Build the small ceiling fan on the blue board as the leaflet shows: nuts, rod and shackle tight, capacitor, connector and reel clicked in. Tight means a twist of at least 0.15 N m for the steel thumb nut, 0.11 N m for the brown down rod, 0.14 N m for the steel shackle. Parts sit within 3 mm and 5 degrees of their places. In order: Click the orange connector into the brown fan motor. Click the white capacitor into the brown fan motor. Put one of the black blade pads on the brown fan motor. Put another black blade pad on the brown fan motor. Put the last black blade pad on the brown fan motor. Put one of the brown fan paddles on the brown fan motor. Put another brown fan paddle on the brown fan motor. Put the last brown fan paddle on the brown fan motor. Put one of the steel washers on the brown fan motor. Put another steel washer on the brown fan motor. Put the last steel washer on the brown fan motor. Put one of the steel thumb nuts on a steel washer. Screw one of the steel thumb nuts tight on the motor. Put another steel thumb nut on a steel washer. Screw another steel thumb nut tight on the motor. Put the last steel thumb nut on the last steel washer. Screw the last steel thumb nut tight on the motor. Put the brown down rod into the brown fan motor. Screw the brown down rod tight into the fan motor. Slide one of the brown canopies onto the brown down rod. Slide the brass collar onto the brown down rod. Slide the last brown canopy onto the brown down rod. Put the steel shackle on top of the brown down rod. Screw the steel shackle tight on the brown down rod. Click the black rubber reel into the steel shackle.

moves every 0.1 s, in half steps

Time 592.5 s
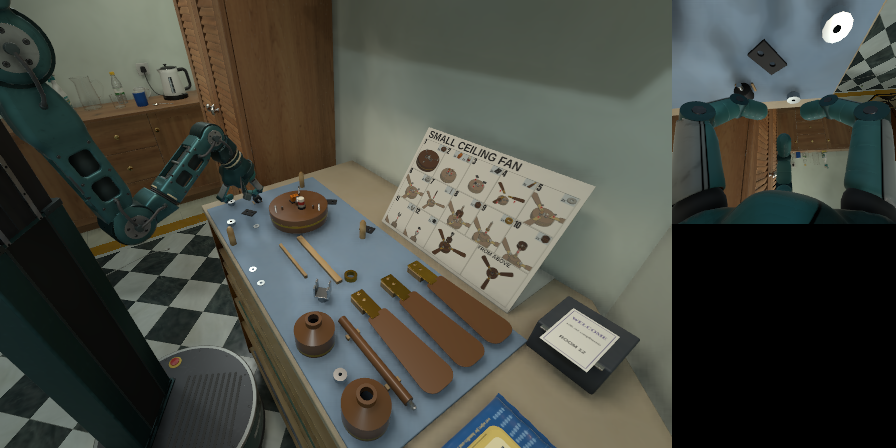C536 R424624465473588540404475491042t500471637i525514636m475515636e388598392

R522516495466436456500
R518524495468438458500
R511534494471446464500
R507536495478458471500
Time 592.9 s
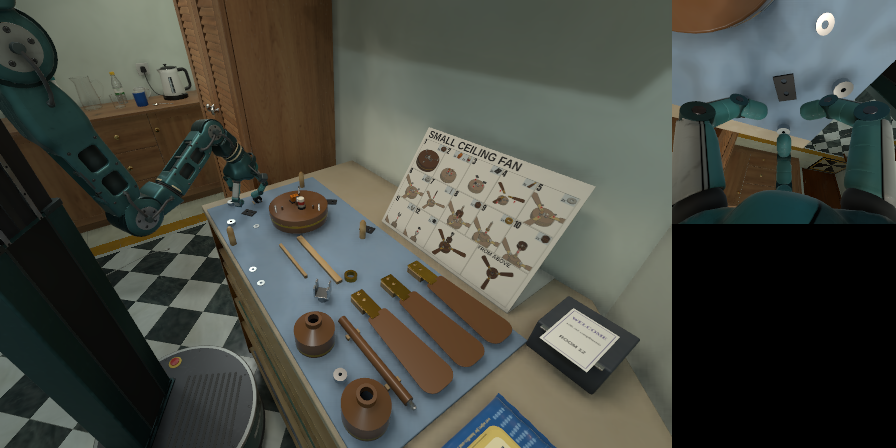C536 R428628463488599511410494456042t500471637i525514636m475515636e389597397

R501530494485472480500
R499520496492484489500
hold
hold
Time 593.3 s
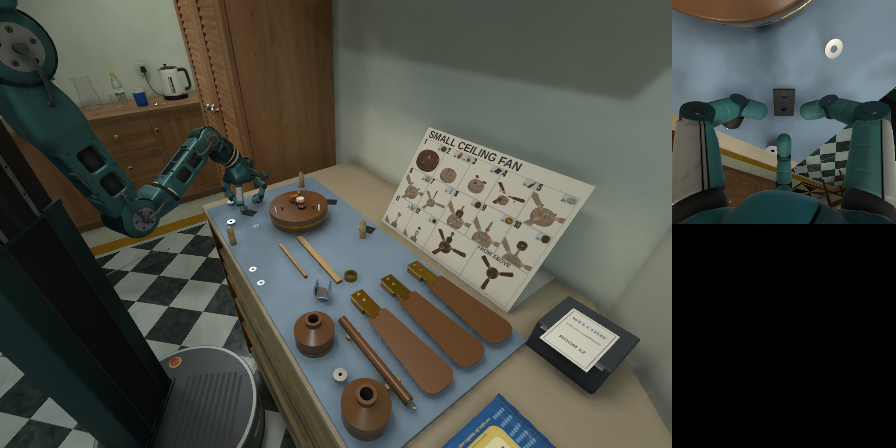C536 R429634462500600499420500440042t500471637i525514636m475515636e387597395

hold
hold
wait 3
R500512500
R500524498
